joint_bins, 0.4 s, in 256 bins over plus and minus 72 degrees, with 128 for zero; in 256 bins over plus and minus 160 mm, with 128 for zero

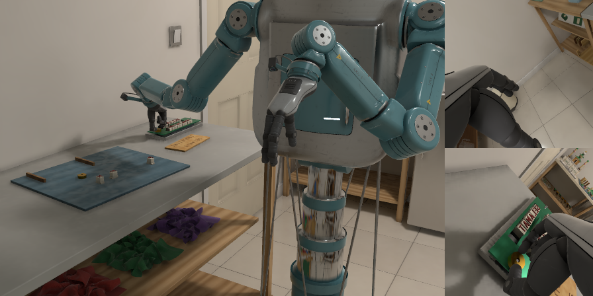R joints 7 34 116 65 -51 -77 65, -162 -712 878, 1 0 -100, -100 -6 -1, 10, tips 16 29 106, 18 65 107, 7 44 64. L joints 47 6 -41 113 10 -115 44, 470 56 1106, 0 0 -100, -100 0 0, 96, tips 15 12 123, 21 -106 124, 4 -106 125. Torso joints 416. Base. Camera 1332 414 1406, -83 -47 -31, -49 87 0

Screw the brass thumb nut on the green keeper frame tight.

112 105 129 155 197 148 38 35 128 128 128 128 129 128 128 128 128 128 128 128 128 128 128 128 255 128 128 128 128 128 128 128 128 128 128 128 128 128
